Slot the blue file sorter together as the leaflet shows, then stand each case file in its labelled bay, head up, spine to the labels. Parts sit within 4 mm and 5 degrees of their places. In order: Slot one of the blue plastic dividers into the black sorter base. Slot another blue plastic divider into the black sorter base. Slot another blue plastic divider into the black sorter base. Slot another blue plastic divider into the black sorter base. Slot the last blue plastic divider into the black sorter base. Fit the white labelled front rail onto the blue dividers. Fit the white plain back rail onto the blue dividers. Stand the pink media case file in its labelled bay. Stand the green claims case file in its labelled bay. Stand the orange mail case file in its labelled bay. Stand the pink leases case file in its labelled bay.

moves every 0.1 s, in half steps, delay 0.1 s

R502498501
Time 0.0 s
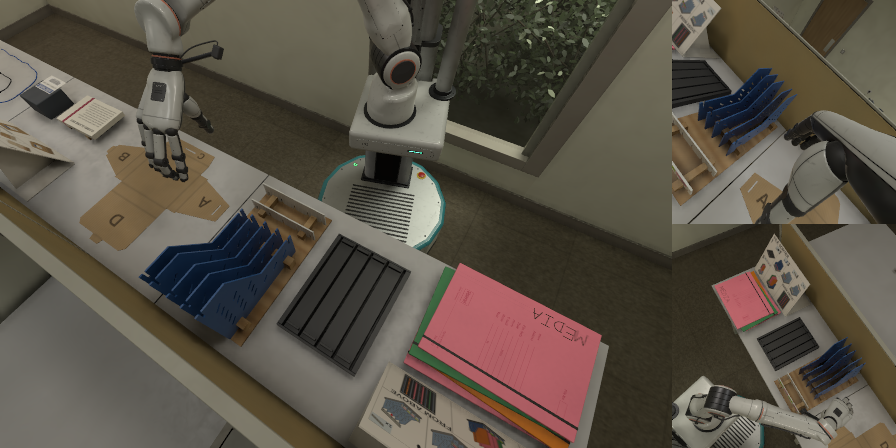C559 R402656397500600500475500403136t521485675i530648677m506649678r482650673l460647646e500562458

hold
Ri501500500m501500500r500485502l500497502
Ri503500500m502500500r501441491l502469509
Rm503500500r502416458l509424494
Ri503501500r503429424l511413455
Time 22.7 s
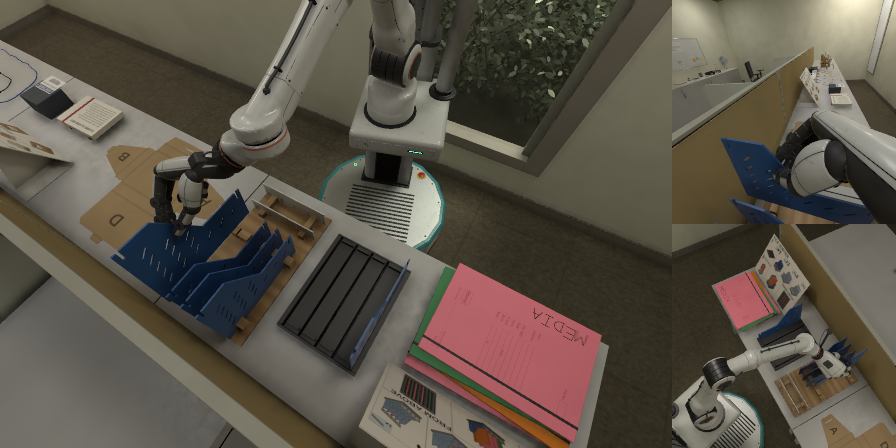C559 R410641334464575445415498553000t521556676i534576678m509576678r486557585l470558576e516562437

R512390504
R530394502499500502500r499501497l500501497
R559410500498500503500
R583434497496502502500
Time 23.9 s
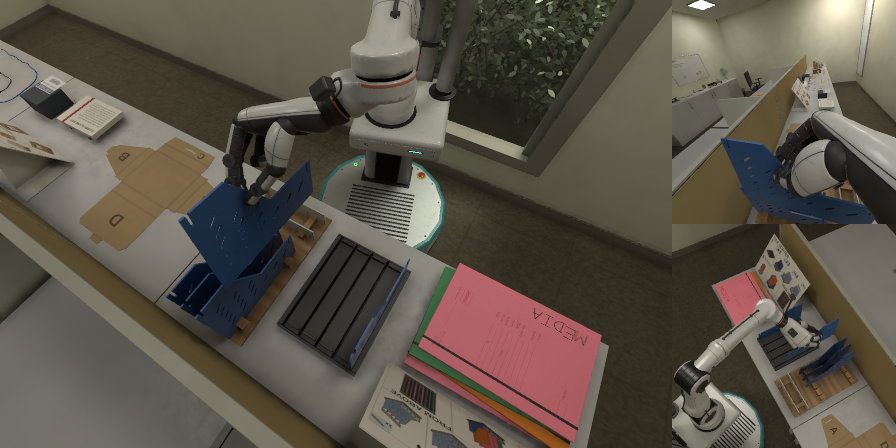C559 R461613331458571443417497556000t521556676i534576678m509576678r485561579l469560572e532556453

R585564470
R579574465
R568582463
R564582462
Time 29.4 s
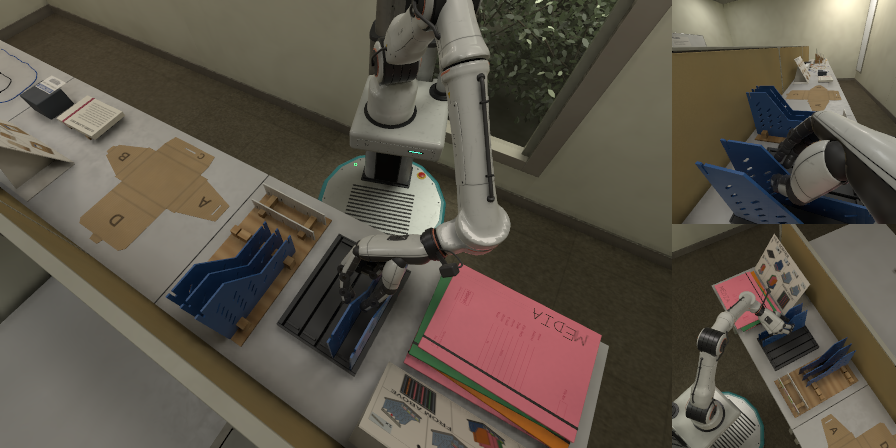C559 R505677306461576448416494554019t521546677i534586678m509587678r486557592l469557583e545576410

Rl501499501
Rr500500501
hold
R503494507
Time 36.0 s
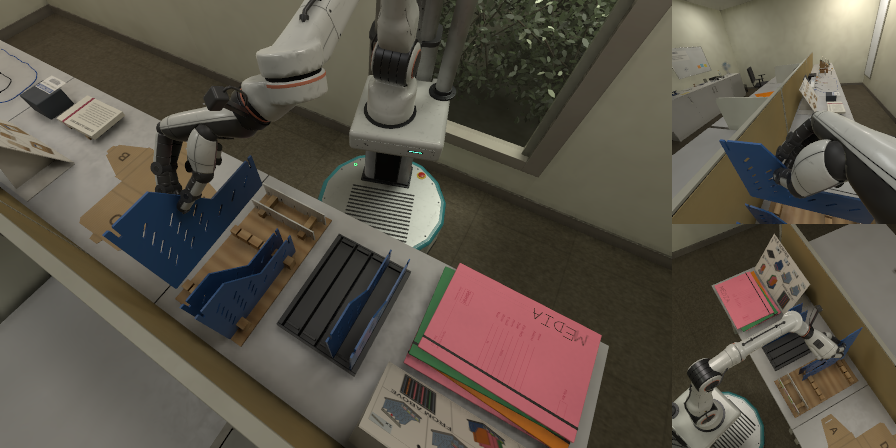C559 R431612330462574444415497553000t521557676i534577678m509578678r486560580l469560572e525558445

R610496504498502503500
R608508503
R603524497499502502500
R599540492
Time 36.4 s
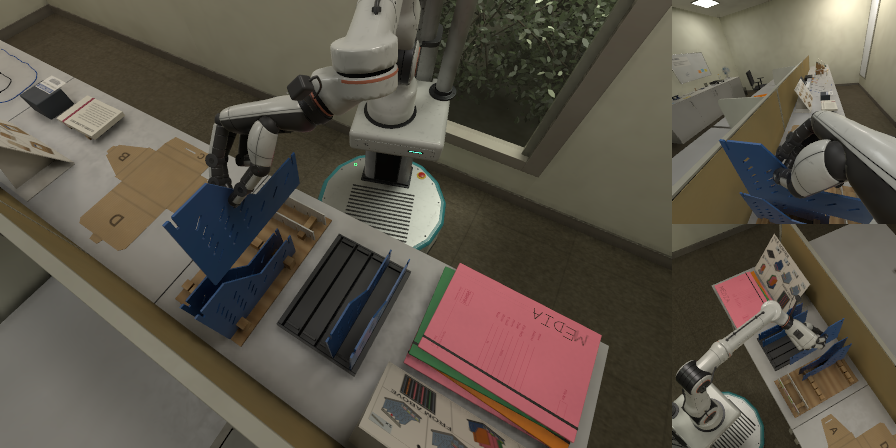C559 R455612331460572443416496555000t521557676i534577678m509578678r486560580l469560572e531556452

R590556483500500500500
R579570478500500500500
R566582473
R557588472
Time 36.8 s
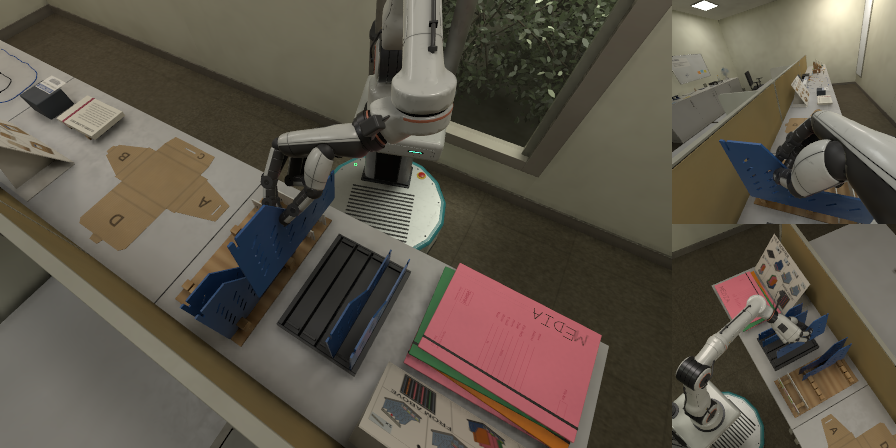C559 R473624327458571444417495556000t521557676i534577678m509578678r486560580l469560572e534557449

R552592471
R551590470
R551590470
R550586471
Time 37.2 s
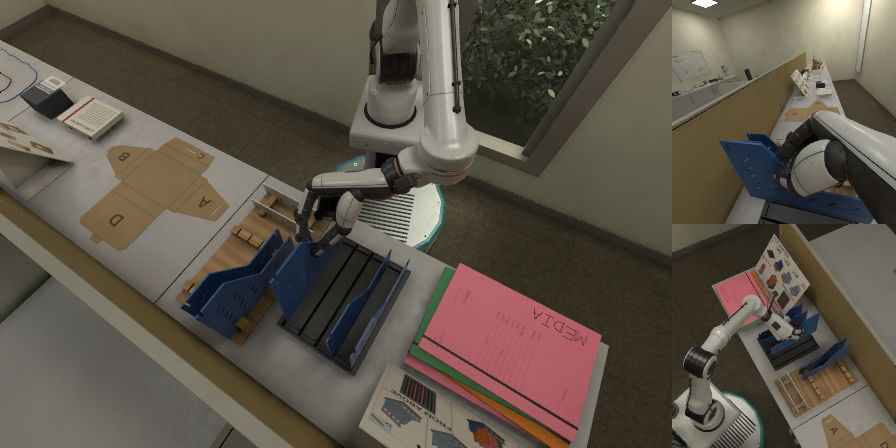C559 R485644320458571444417495556000t521557676i534577678m509578678r486560580l469560572e536560437

R543576477
R536562481
R525542489
R515526493
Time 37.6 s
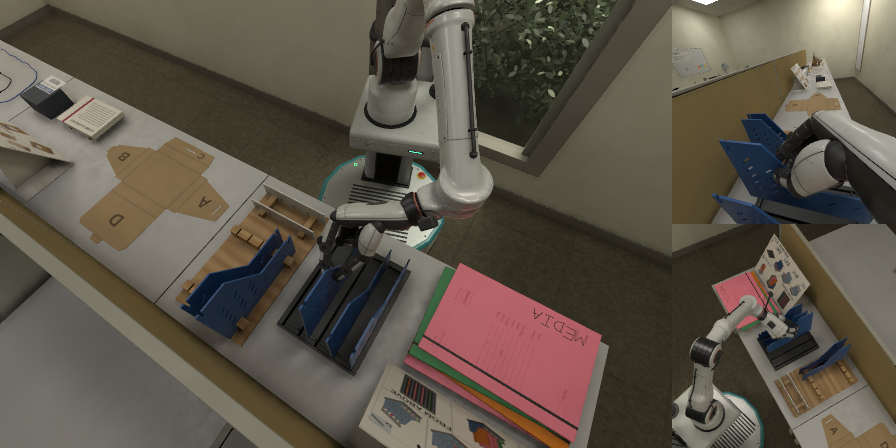C559 R494660315458571444417495556000t521557676i534577678m509578678r486560580l469560572e540566425

R506508499
R502502501
hold
hold
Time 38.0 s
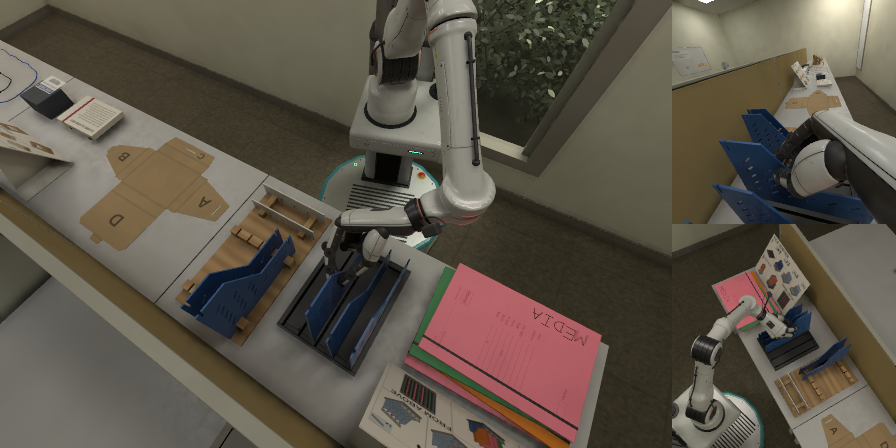C559 R495663314458571444417495556000t521557676i534577678m509578678r486560580l469560572e541567422

hold
hold
hold
R498496503
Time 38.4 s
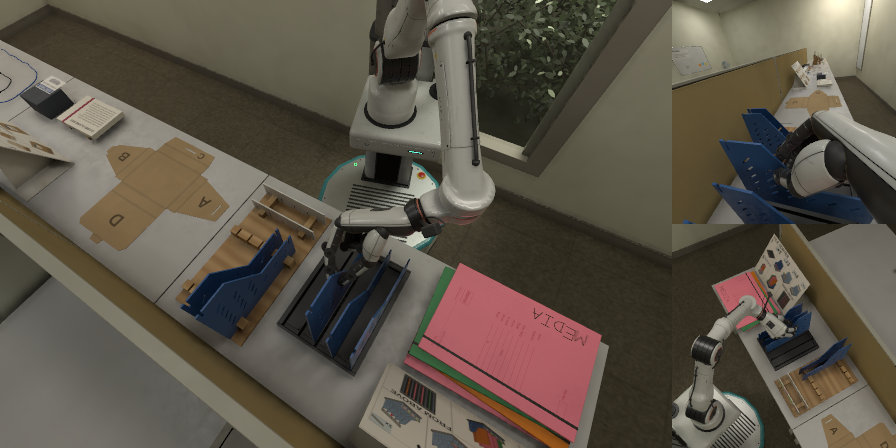C559 R495663314458571444417495555000t521557676i534577678m509578678r486560580l469560572e540567422

hold
hold
hold
R499506502497502500500
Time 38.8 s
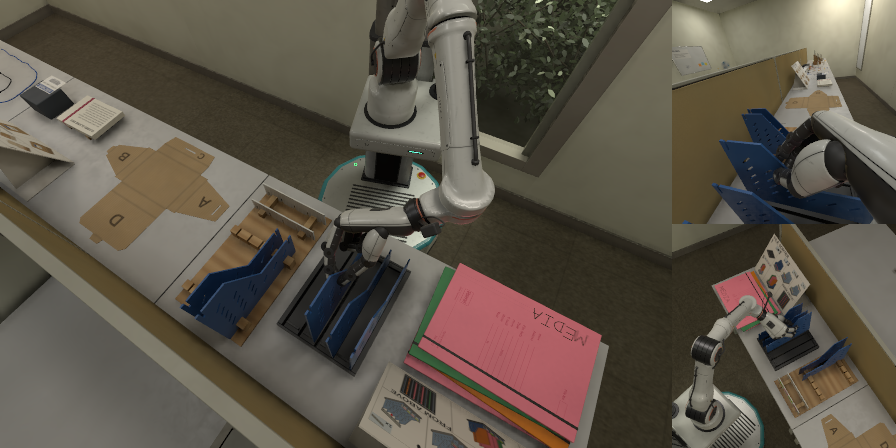C559 R495663314459571444417495555000t521557676i534577678m509578678r486560580l469560572e540567422

R500516503496502499500
R502524501497502498500
R502524501497502498500
R500526503
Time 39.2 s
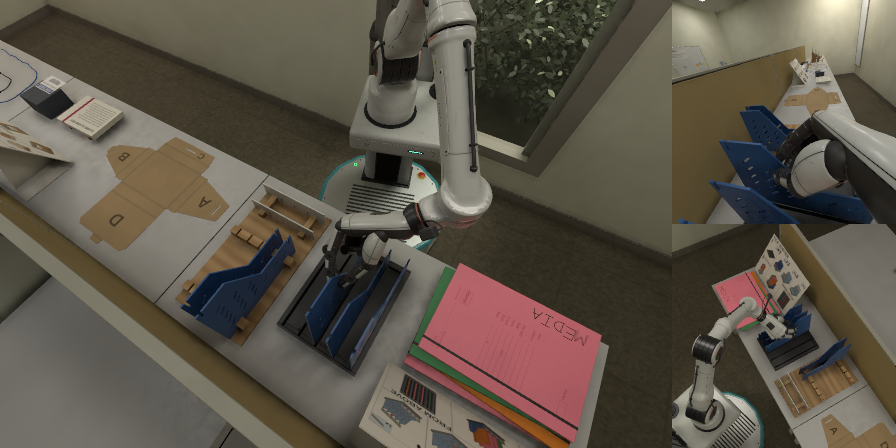C559 R495667314458570443418497557000t521557676i534577678m509578678r486560580l469560572e541568421

R501528506
R503522507
R503516510t502512496i498493497m500493497r500502499
R499514504504500498500
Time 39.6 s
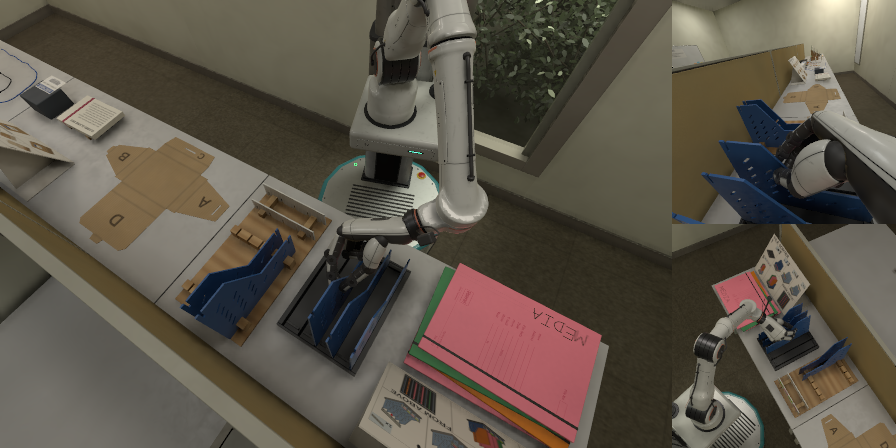C559 R496672314458570442418498557000t521557676i534577678m509578678r486560580l469560572e541570418

R495516494506500495500
R489516487507500493500
R491514489506500495500
hold
